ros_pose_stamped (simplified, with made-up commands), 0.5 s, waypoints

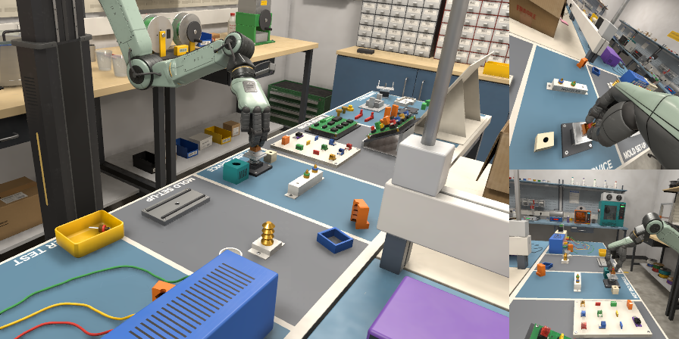R 666 -154 968, 4 -4 -100, 60 -80 6, 4, tips 15 43 149, 31 66 150, 8 67 150, -13 52 68. Camera 1037 -1266 1412, -29 86 -41, 94 34 6
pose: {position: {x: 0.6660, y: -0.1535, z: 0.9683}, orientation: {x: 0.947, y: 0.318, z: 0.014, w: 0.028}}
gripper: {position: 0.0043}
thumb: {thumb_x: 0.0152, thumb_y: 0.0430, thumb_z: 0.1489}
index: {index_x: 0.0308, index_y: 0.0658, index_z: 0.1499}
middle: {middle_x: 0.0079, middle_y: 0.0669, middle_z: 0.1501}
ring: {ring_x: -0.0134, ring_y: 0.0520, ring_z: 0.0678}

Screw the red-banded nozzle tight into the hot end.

pose: {position: {x: 0.6672, y: -0.1542, z: 0.9683}, orientation: {x: 0.998, y: -0.065, z: -0.002, w: 0.028}}
gripper: {position: 0.0000}
thumb: {thumb_x: 0.0230, thumb_y: 0.0537, thumb_z: 0.1459}
index: {index_x: 0.0298, index_y: 0.0618, index_z: 0.1489}
middle: {middle_x: 0.0078, middle_y: 0.0616, middle_z: 0.1480}
ring: {ring_x: -0.0134, ring_y: 0.0521, ring_z: 0.0678}
